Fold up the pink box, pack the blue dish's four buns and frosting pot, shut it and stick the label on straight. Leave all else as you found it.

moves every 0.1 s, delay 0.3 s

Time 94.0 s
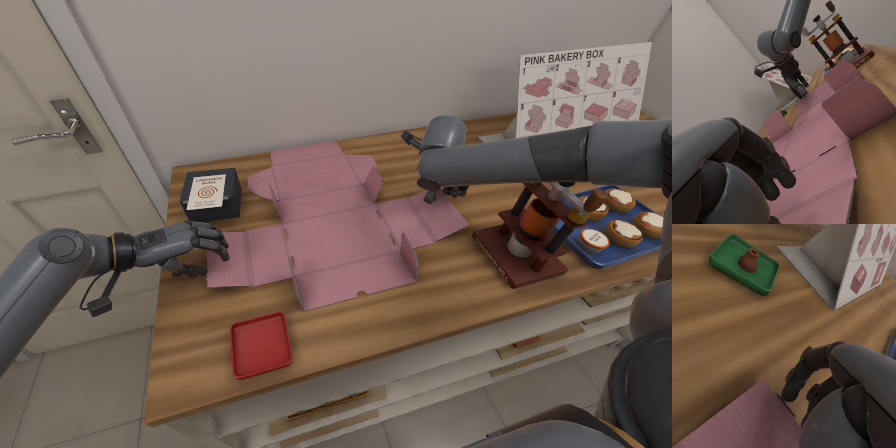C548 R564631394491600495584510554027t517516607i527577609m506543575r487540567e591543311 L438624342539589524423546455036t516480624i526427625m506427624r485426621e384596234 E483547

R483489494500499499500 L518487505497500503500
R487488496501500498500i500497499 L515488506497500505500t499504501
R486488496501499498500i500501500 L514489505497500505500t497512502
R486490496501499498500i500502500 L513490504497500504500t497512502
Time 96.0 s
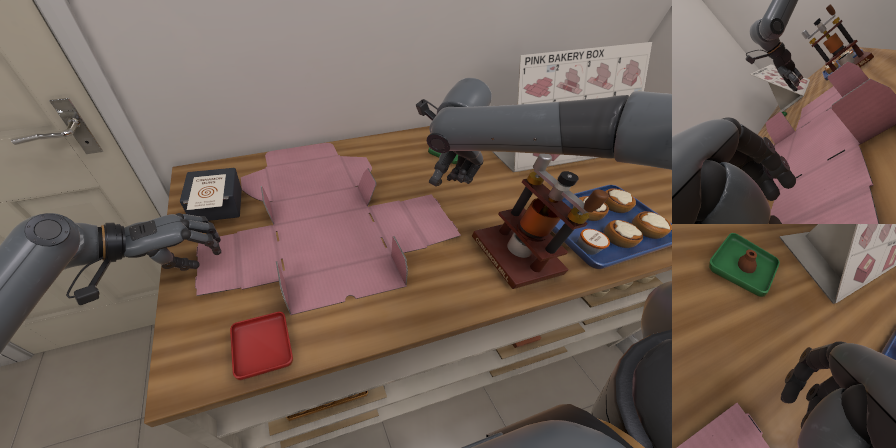C548 R563619392476596486582527551027t517516607i527576609m506543575r487540567e594537308 L433623345540589522422545457036t517480624i526427625m506427624r485426621e384594238 E483547

R502512499503499495500 L494504494
R503525498506499490500 L488508489500499499500
R503531498506499490500 L487512488501499499500
R502530499505500493500e494509506 L491515491
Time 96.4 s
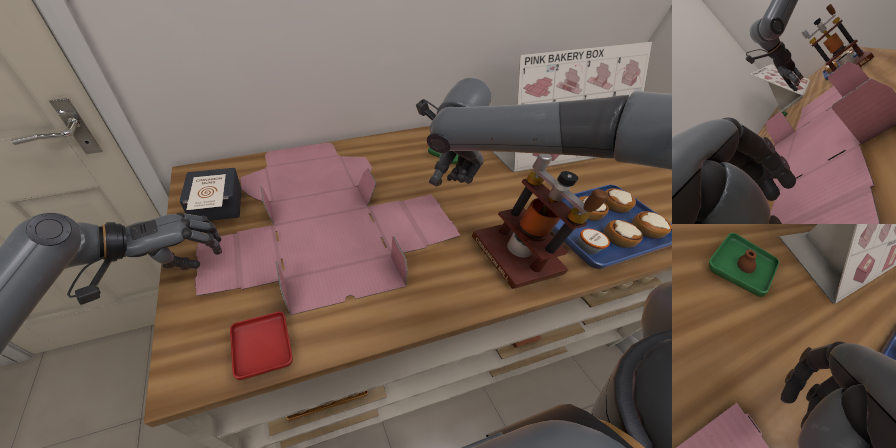C548 R564620393477596487582526551027t517516607i527576609m506543575r487540567e594537308 L433623345540589522422545457036t517480624i526427625m506427624r485426621e384594238 E483547

R502527499503500496500 L496517495500500499500e501502495
R500521500 L500516499
R498512499 L503510501
R496504498 L507504501
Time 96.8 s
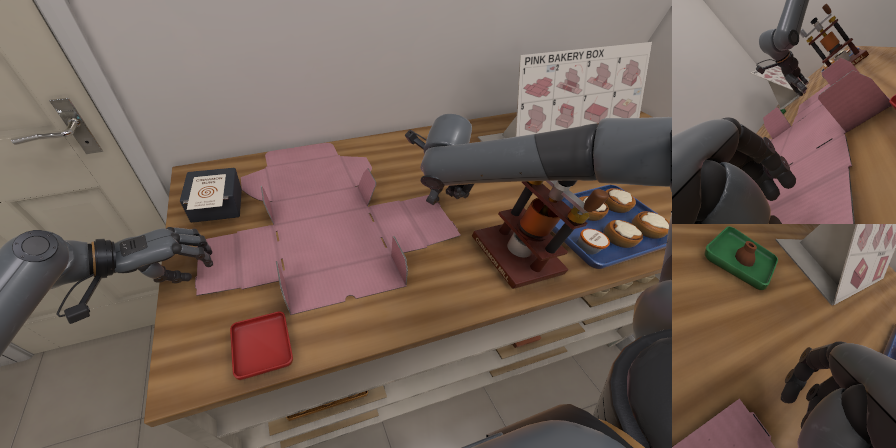C548 R565633392490599494584512553027t517516607i527576609m506543575r487540567e592542310 L429628340540588524423547457036t517480624i526427625m506427624r485426621e384596233 E483547

R495500498 L509500502
R495499498 L509500502
R495500499 L508500503
R496500500 L508500503
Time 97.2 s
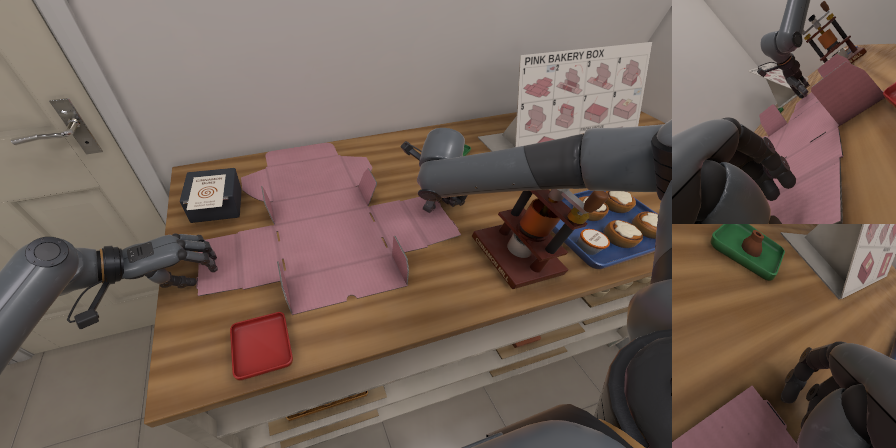C548 R564637392491599494584511554027t517516607i527576609m506543575r487540567e591544311 L430632341541588523423547457036t517480623i526427625m506427624r485426621e385597233 E483547

R497500499 L506501502
L503501500
R499499500 L502499500t500497500
R499497500i500497499 L502496501
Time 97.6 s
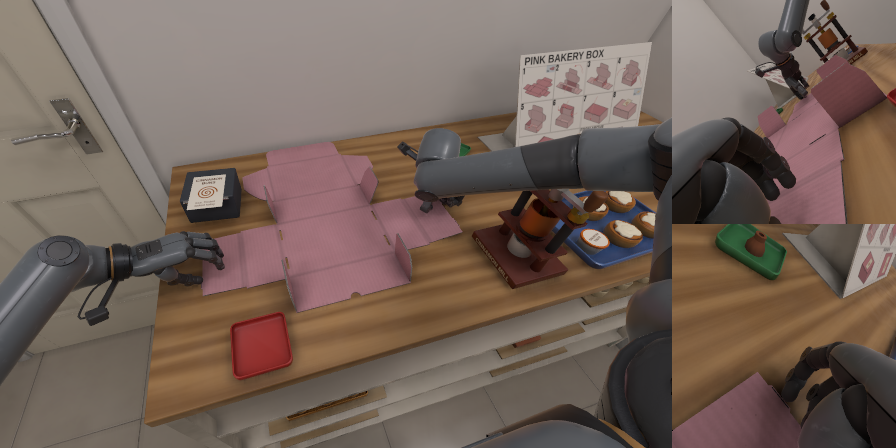C548 R563637391491599494584511553028t517516607i527578609m506543575r487540567e590544312 L433632342541588523423547457039t516482624i526427625m506427624r485426621e385597234 E483547

R498495500i500496499 L502493501t501496500
R498494499 L502491500t502495500
R497493498i500495499 L502490500t502493500
R496491498 L503488501
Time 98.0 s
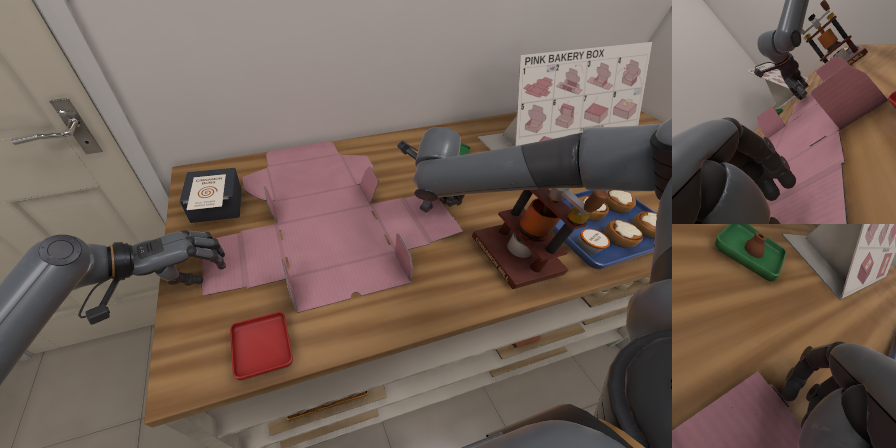C548 R562636391491599494584511553028t517516607i527578609m506543575r487540567e590544311 L434631342541589523423547456040t516483624i526427625m506427624r485426621e385597234 E483547

R495489499 L505486502t502492499
R493487498i499494499 L507485502500500500500t502491499
R490485497500499499500 L510484503499500501500t502489498
R488484497501499499500i499493499 L513484504499500502500
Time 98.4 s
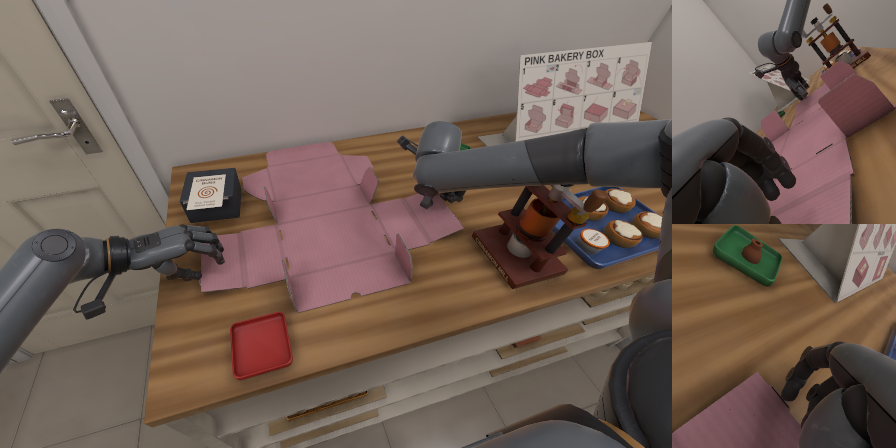C548 R562633391491599494584511553028t517516607i527578609m506543575r487540567e591543311 L435626342540589523423546457041t516484624i526427625m506427624r485426621e384596235 E483547

R486486496501499499500 L515485505498500503500t502487498
R484487495501499499500i499492498 L517486505497500504500
R483490495500499498500 L519488506497500504500t502486498
R484493496500499498500 L518491506498500504500t502486498
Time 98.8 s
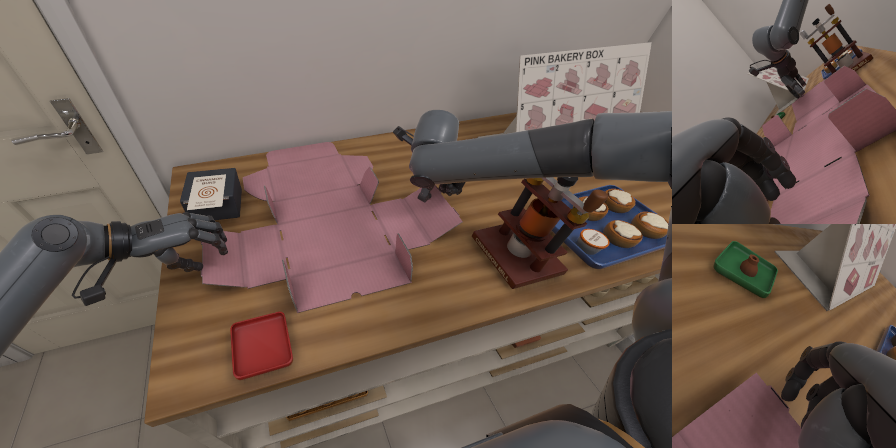C548 R559626390492600496584509553028t517516607i527578609m506543575r487540567e591540311 L438620343537590522421543456041t516485624i526427625m506427624r485426621e383593237 E483547

R489498497 L512497504t502486498
R497502499499500501500 L504502502500500499500
R511503502495500506500 L488509499502500496500t501493499
R523502505492500510500i500498501 L473514497503501493500t500497500
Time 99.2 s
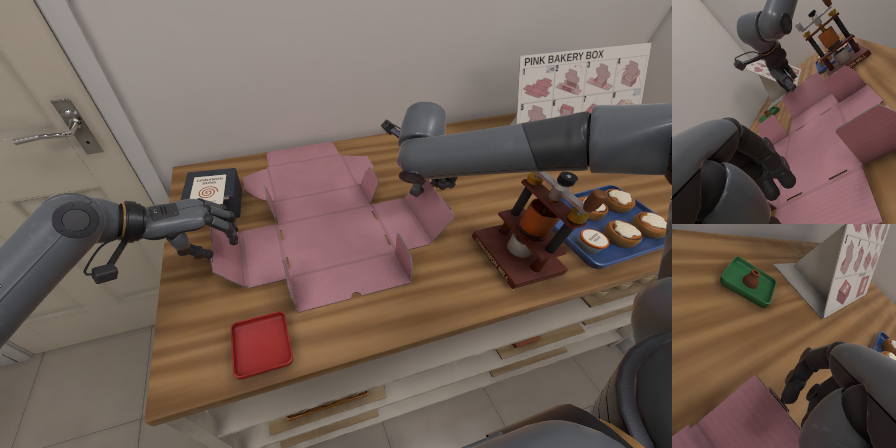C547 R553621389495600498584505554026t517516607i526574608m506543575r487540567e590539312 L444614345530594518418535454034t517478623i526427625m506427624r485426621e382590243 E483547

R524498506492502512500i500501501 L467520500504502493500t499503501
R518494503493503512500i500504501e506494494 L470521504504503494500t499508501
R510495500496502507500i500504501 L481515503t499509501
hold
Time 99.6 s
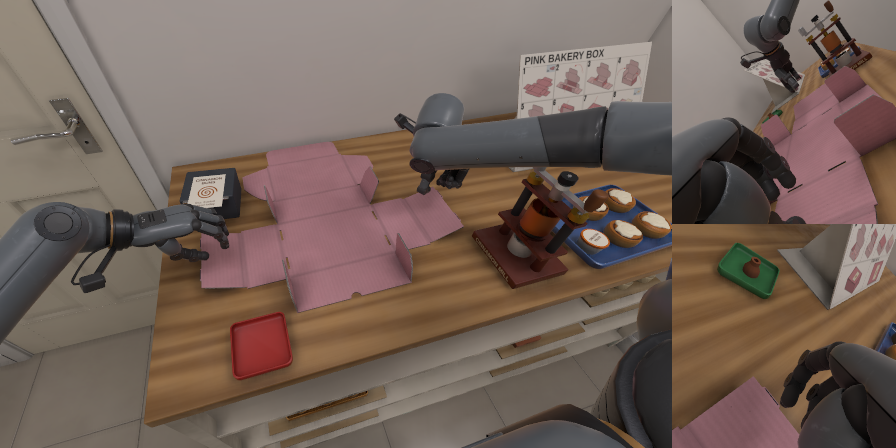C548 R558621390485598491584517552024t517516607i526571608m506543575r487540567e592538309 L437618344536591520420541456027t518470622i526427625m506427624r485426621e382591239 E483547

R500500500499500500500i500502500
hold
R500500500500500500500
hold
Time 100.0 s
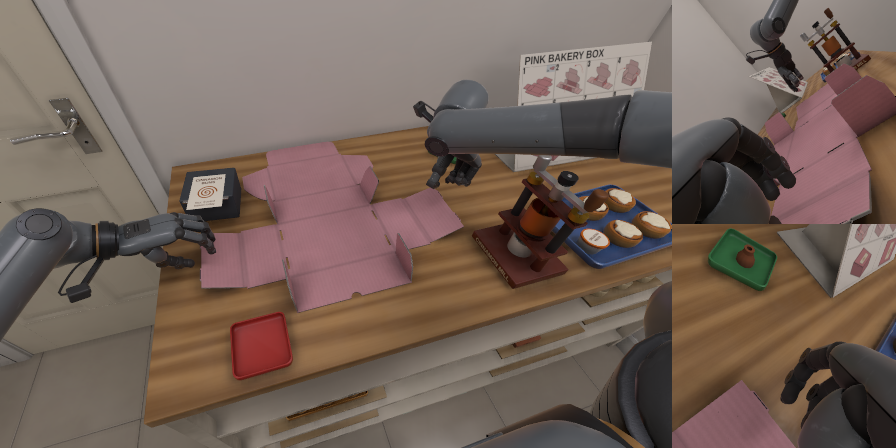C548 R562619390476596486583527549026t517516607i527575609m506543575r487540567e594536307 L431623345540589522421546459036t517479623i526427625m506427624r485426621e384594239 E483547

Rt500499504i500503506m500500504r500500501
Rt500492512i501513514m500503520r500499513
Rt500480515i502523514m500524541r500508537
Rt500475510i502524507m500556543r497544551
Rt500480503m500553527r495561539
Rm500535507r496551516
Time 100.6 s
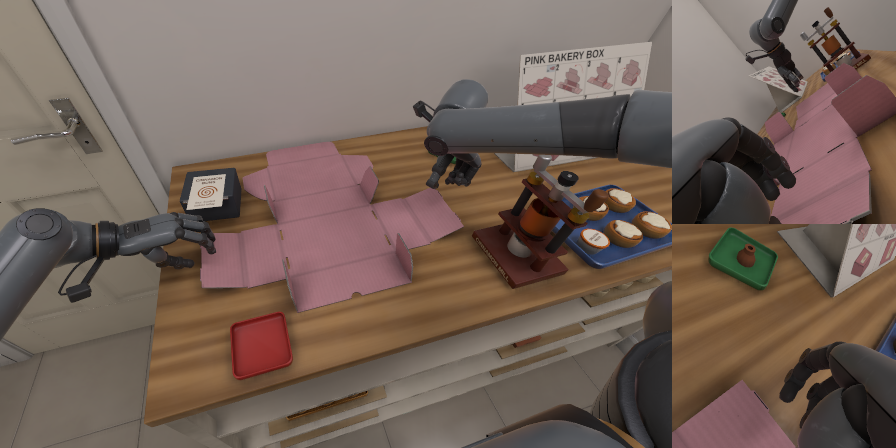C548 R561619390476596486583528549029t517516610i527579613m506543578r487540568e594536307 L431623345540589521421545459036t517479623i526427625m506427624r485426621e384594239 E483547

Rt500496499i500501500m500517499r497529500
Rr499513498 L500500500
hold
R501502499500500501500t501502501i500498501m500496500r500499499 L500501501
